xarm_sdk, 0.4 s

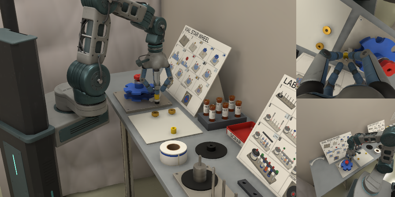R 351 -175 82, 0 0 -100, 70 71 0, 28, tips 0 -23 158, 23 0 157, 0 23 157, -23 0 157. Base. Camera -757 -1177 687, 66 63 -40, 68 -73 -4
arm.set_servo_cartesian([351.0, -174.7, 82.1, -179.9, 0.2, 135.4])
arm.set_gripper_position(146)
arm.move_thumb(0.0, -23.3, 157.7)
arm.move_index(23.4, 0.0, 157.5)
arm.move_middle(0.0, 23.3, 157.1)
arm.move_ring(-23.4, 0.0, 157.4)
base.move(0.0, 0.0, 0.0)

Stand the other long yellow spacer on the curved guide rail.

arm.set_servo_cartesian([320.1, -222.1, 104.6, -180.1, -0.1, 118.4])
arm.move_index(23.0, 0.0, 157.7)
arm.move_middle(0.0, 23.7, 157.0)
arm.move_ring(-23.0, 0.0, 157.7)
